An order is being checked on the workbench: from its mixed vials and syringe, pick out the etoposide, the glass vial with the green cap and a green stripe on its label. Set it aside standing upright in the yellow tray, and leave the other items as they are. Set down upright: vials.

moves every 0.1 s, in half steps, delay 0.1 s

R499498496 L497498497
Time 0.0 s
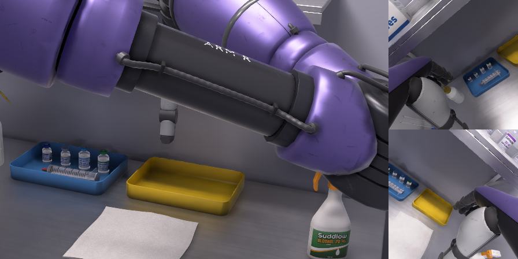C521 R500610546500600500530500595168t526482716i537682718m507683719r478684713l451681680e554568411 L380608590500600500470500405168t526518716i537318718m507317719r478316713l451319680e272605557

hold
Ri501500500m501500500r500482502l500496502 L500498497
Ri503500500m502500500r501428488l503461511
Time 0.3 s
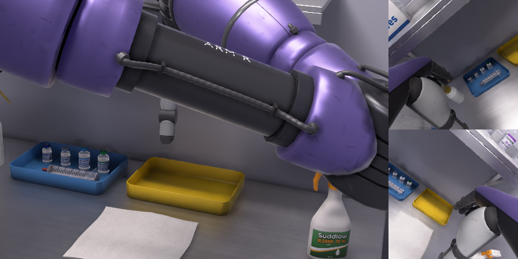C521 R500610545500600500530500595168t526482716i537682718m507683719r478684713l451681680e554568411 L380608590500600500470500405168t526518716i537318718m507317719r478316713l451319680e271605557

Ri504500500m503500500r503398448l510407492
Rm503500500r504418408l513397443
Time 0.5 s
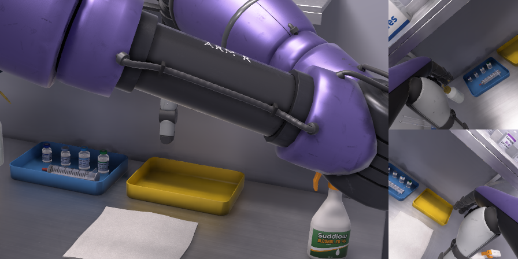C521 R500610545500600499530500595168t526482716i538682718m508683719r478651713l452667686e554568411 L380608590500600500470500405168t526518716i537318718m507317719r478316713l451319680e271605557

Rr504464428l508439421
Rr501494468l502486441
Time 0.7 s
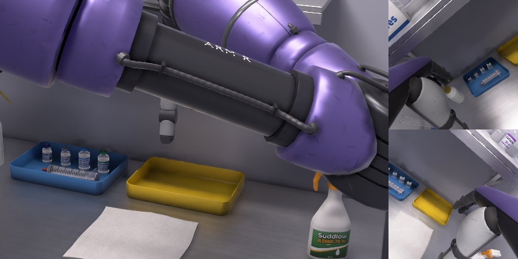C521 R500610545500600499530501595168t526481716i541682718m510683719r481575655l461581666e554568411 L380608590500600500470500405168t526518716i537318718m507317719r478316713l451319680e271605557

Rl500501479
Rt500501500i501498501m500499500r500502492l501502491
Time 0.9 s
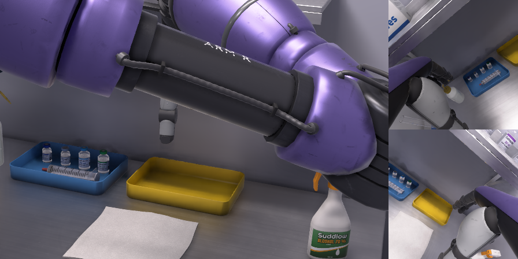C521 R500610545500600500530500595168t526481716i541682718m511683719r483569623l463567613e554568411 L380608590500600500470500405168t526518716i537318718m507317719r478316713l451319680e271605557

R497502503t500509502i500488501m500491500
R494506508t500514502i500486501m500488500l500501497
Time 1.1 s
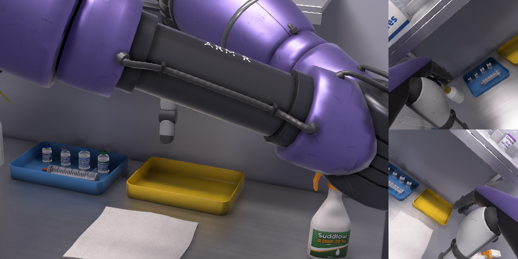C521 R500610546500600500530500595168t526481716i541682719m511683719r482569621l463567607e554568411 L380608590500600500470500405168t526518716i537318718m507317719r478316713l451319680e271605557

R487512515503500500500t500513501i500489500m500488500r500500499
R481516524t500508500i500490499m500488500
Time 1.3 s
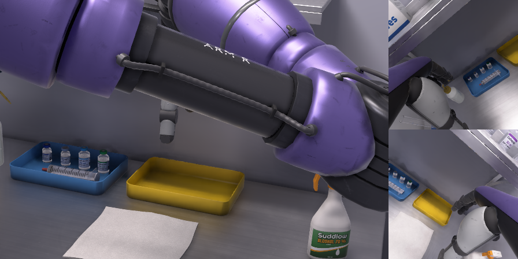C521 R500611547500600499530501595157t526489718i541670720m511675719r483571616l463568604e554570412 L380608590500600500470500405168t526518716i537318718m507317719r478316713l451319680e271605557

R475522529i500489500m500488500
R471524536504500499500i500489500m500488500
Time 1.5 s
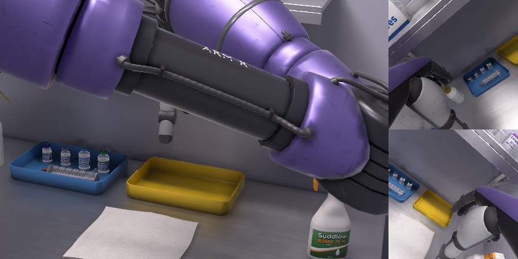C521 R498613549500600500530500595143t526497720i541664720m511667719r483570616l462568604e553572415 L380608590500600500470500405168t526518716i537318718m507317719r478316713l451319680e271605557

R468526542t500504498i500488500m500488500
R465530544506500497500t500510500i500489500m500488500
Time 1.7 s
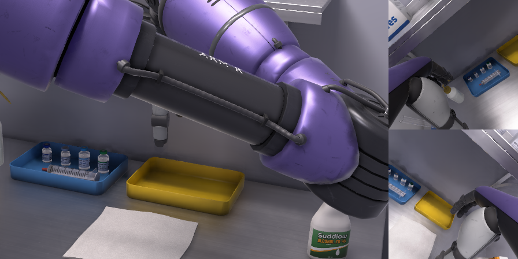C521 R495616553500600501530499595134t526498718i541656720m511659719r483570616l462568604e551576420 L380608590500600500470500405168t526518716i537318718m507317719r478316713l451319680e271605557

R463530549t500512500i500489500m500488500
R462532550506500497500t500511500i500488500m500488500
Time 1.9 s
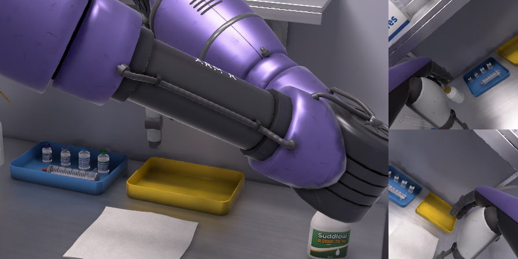C521 R492619558500600502530498595120t526503718i541648719m511651719r483570616l462568604e548581425 L380608590500600500470500405168t526518716i537318718m507317719r478316713l451319680e271605557

R462532553507500499500t500511500i500488500m500488500
R459534553507500499500t500511500i500488500m500488500
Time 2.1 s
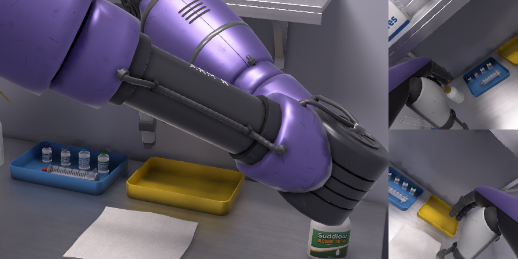C521 R488623564501600502531498595105t526511718i541641720m511643719r483570616l462568604e544585431 L380608590500600500470500405168t526518716i537318718m507317719r478316713l451319680e271605557

R459534553507498499500t500511500i500488500m500488500
R459534556507498499500t500511500i500488500m500488500
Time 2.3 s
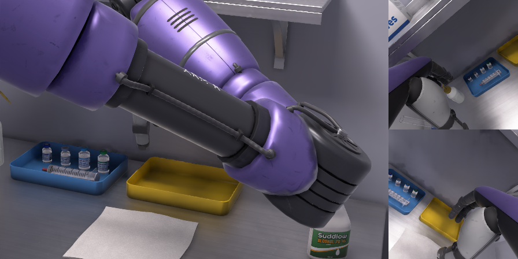C521 R484627570501600503531497595090t526518718i541633720m511635719r483570616l462568604e540589437 L380608590500600500470500405168t526518716i537318718m507317719r478316713l451319680e271605557

R460534557507500499500t500511500i500495500m500490500
R460532557510502499500t500511500i500496500m500495500e456530555
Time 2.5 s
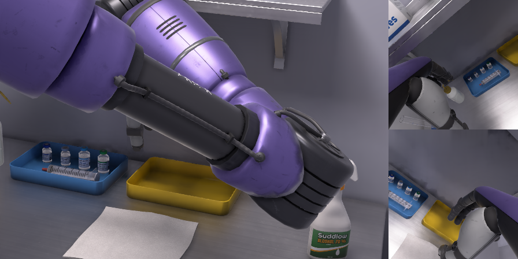C521 R479631576502600504530496595075t526525718i541625720m511627719r483570616l462568604e536593443 L380608590500600500470500405168t526518716i537318718m507317719r478316713l451319680e271605557

R459532556t500511500m500497500
R459532556510500499500t500511500
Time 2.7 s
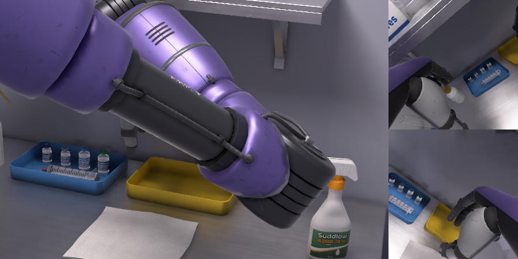C521 R475634583502600505530495595064t526532718i541623720m511622719r483570616l462568604e532596448 L380608590500600500470500405168t526518716i537318718m507317719r478316713l451319680e271605557

R460530554t500508499i500495499m500495499r500500498l501500498
R462530553507500499500t500503500i501500500m501500500r500500499l501500500
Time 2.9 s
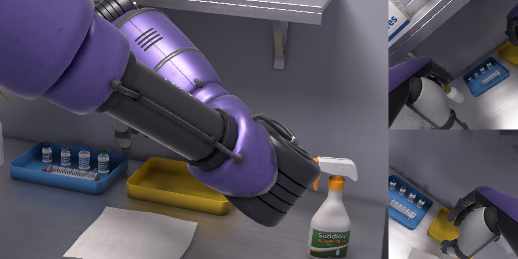C521 R471638589502600506530493595056t527539718i541621720m511621719r483570616l462568604e528598453 L380608590500600500470500405168t526518716i537318718m507317719r478316713l451319680e271605557

R463528551509500497500t500506499i500497499m500498499r500500499l501500499
R463528549510500499500t500501500i500502500m500502500r500500501l500500501
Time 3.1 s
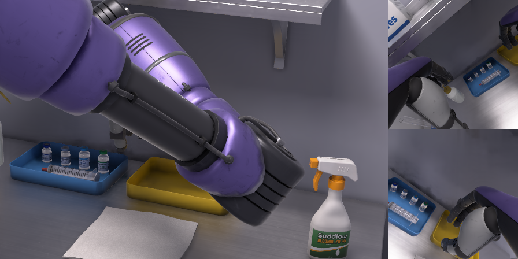C521 R467642595503600507530493595050t527543717i541618719m511618719r483570615l463568603e523600458 L380608590500600500470500405168t526518716i537318718m507317719r478316713l451319680e271605557

R466528546
R468526544508500500500
